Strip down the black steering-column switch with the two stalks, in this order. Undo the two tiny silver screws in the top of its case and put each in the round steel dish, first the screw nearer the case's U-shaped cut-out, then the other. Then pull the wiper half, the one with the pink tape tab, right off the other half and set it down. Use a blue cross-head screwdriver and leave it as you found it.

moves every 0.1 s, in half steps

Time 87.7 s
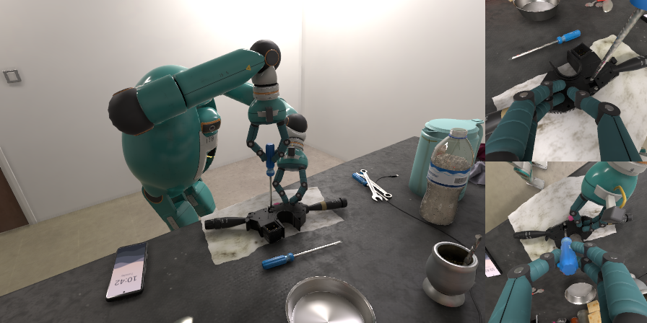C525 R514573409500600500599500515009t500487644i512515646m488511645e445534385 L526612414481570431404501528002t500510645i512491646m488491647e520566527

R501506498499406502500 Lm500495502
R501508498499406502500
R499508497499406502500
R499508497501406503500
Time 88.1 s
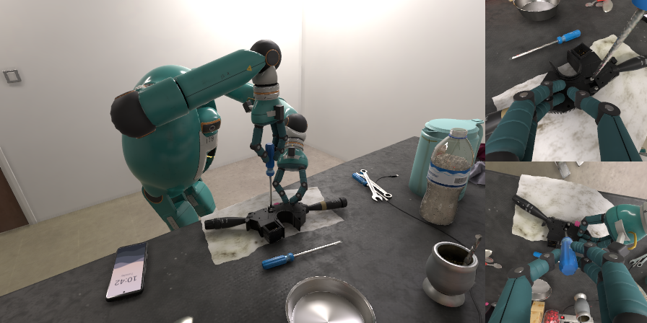C525 R514573409500600499567500574009t500486644i512515646m488511645e446535385 L526612414481570431404501528002t500510645i512491646m488491647e520566527

R500508500501406503500
R501508498499406502500
R501508498500406500500
R501506498499406502500
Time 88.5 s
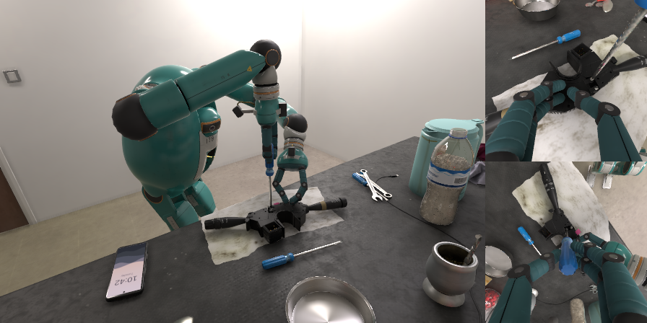C525 R514573409500600500505500600009t500486644i512515646m488511645e446537385 L526612414481570431404501528002t500510645i512491646m488491647e520566527

R501508498499408502500
R501508498499408502500
R501508498499406502500
R501508498500406500500
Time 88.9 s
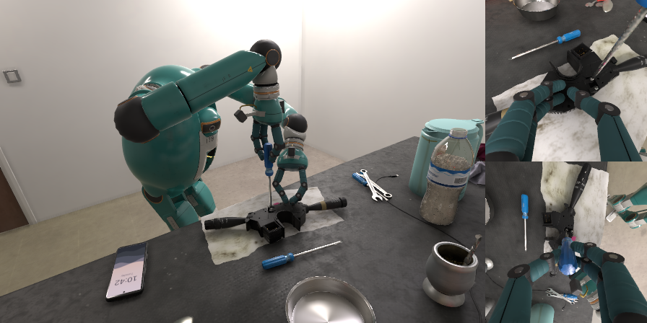C525 R514573409500600500449500586009t500486644i512515646m488511645e447538385 L526612414481570431404501528002t500510645i512491646m488491647e520566527

R501508498502406501500
R501508498499406502500
R501508498499406502500
R501508498500406500500
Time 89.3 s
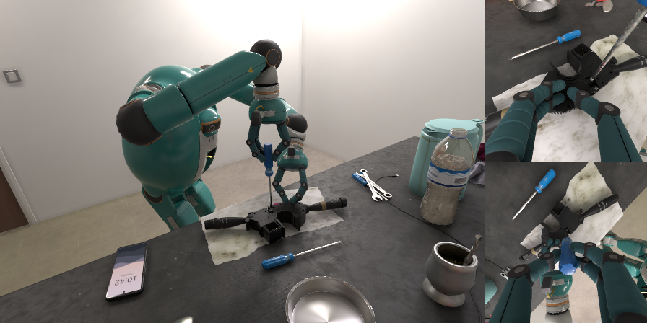C525 R514573409499600500404499527009t500486644i512515646m488511645e448540385 L526612414481570431404501528002t500510645i512491646m488491647e520566527

R501508498500406500500
R501508498500426500500 Lm500494502
R501508498500462500500
hold
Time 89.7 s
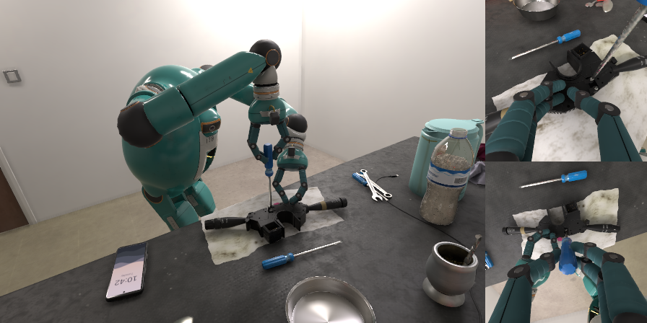C525 R514573409500600500402500478009t500486644i512515646m488511645e448541385 L526612414481570431404501528002t500510645i512491646m488490646e520566526

hold
R501504498e497492501
R501502498500506500500e493482500 L503512499
R502502497500542500500e494480501 Lm500495503
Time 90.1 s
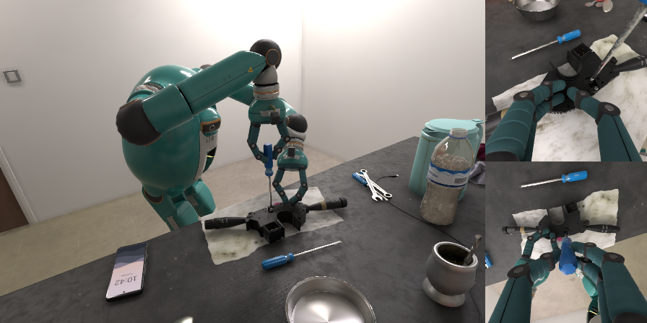C525 R514573409500600500402500478009t500486644i512515646m488511645e447539385 L526612414481570432404501528002t500510645i512491646m488490646e520565526

R501502498500580500500
R503502499500598500500 L500514500
R503502499500604500500
R501502498498606499500 Lm500494503
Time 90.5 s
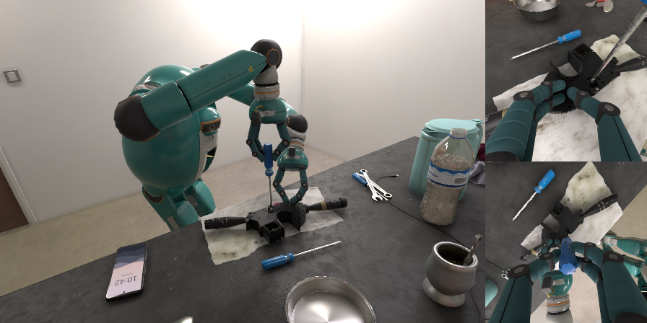C525 R514573409499600500411499545009t500486644i512515646m488511645e447537385 L527612414481570431404501528002t500510645i512491646m488491646e520565526

R501502498498604499500e496490500
R501502498500604500500
R501502498501604498500
R501502498499606497500 Lm500494503
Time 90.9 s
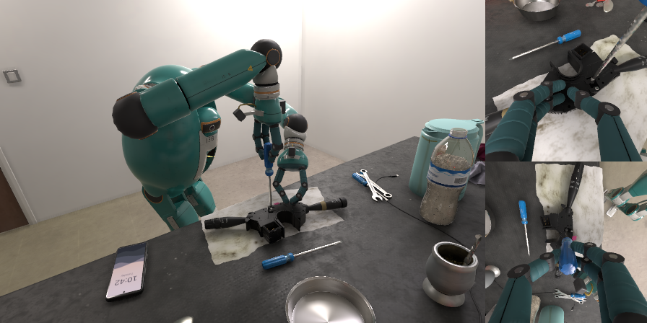C525 R514573409499600500469500595009t500486644i512514646m488511645e446536385 L527612414481570431404501528002t500510645i512491646m488491646e520566526

R501502498500604500500 L500512500
R501502498500604500500
R501502498500604500500e497490501 Lm500494503
R501502498500606500500
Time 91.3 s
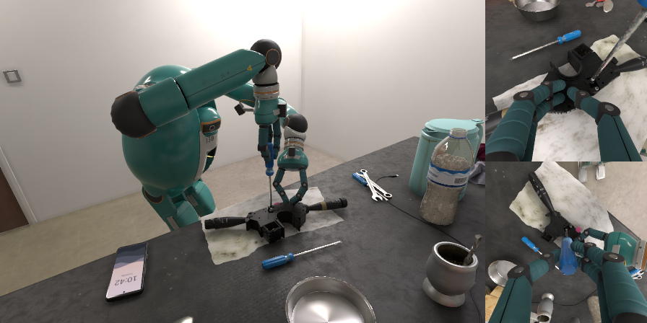C525 R514573409499600500545500590009t500486644i512514646m488511645e446535385 L527612414481570431404501528002t500510645i512491646m488491647e520565526

R501502498500604500500
R502502497498604499500
R502502497498604499500
R501502498500606500500
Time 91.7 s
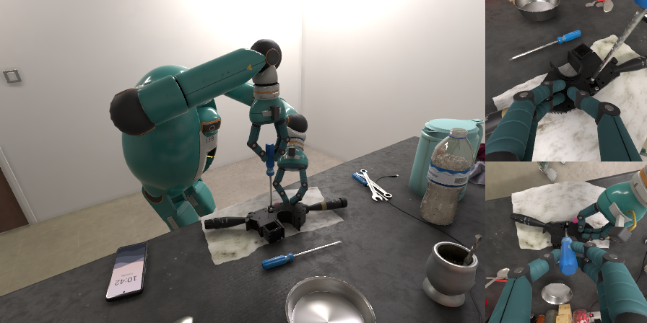C525 R514573409500600499595501533009t500486644i512515646m488511646e446534385 L527612414481570431404501528002t500510645i512491646m488491647e520566526

R501502498500606500500e499490502
R501502498500604500500
R501502498500604500500 Lm500493502
R501502498500604500500
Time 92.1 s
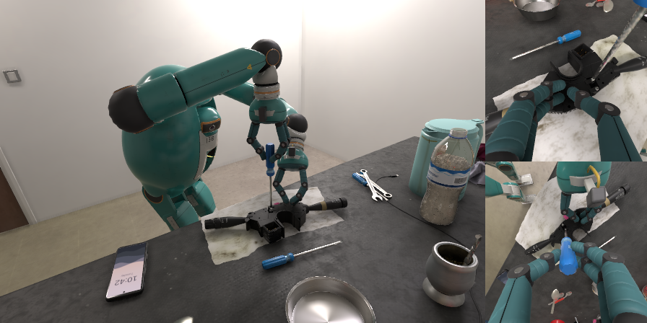C525 R514573409499600500590501457009t500486644i512515646m488511646e446532385 L527612414481570431404501528002t500510645i512491646m488490647e520565526

R501502498498606499500
R501502498498604499500
R500502500501604498500 Lm500494503
R501502498501606498500e493490500
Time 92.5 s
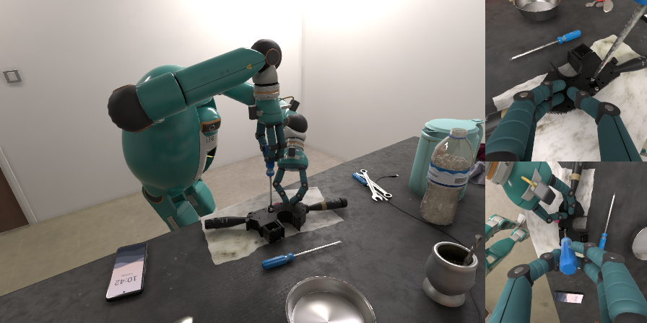C525 R514573409500600500533500406009t500486644i512515646m488511646e445532385 L527612414481570431404501528002t500510645i512491646m488490646e520565526

R501502498500604500500
R501502498500604500500
R502502501500604500500 Lm500494503
R501502498500604500500 Lm500495503
